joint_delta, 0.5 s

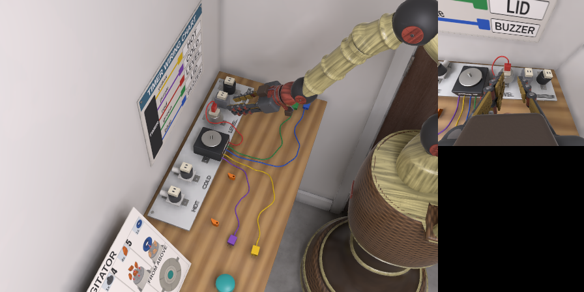R joints 12 -5 59 100 -4 -25 -8, 642 -118 127, 77 -13 -63, -5 -99 14, 33. Torso joints 200. Camera 416 908 1385, 15 -55 -82, -96 -27 0

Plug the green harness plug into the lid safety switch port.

R538517288625417736277500
